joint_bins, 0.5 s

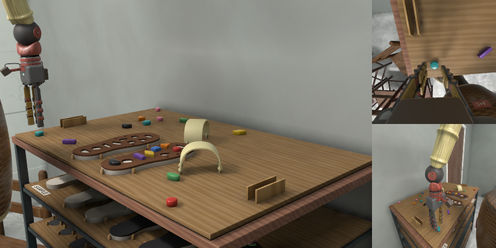R joints -22 -9 70 97 0 22 32, 382 145 67, 0 0 -100, -17 -99 0, 40. Torso joints 347. Base. Camera -279 -1153 369, 71 67 -24, 68 -73 -3

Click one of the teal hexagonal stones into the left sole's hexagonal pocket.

129 138 134 122 128 119 117 40 128 128 128 128
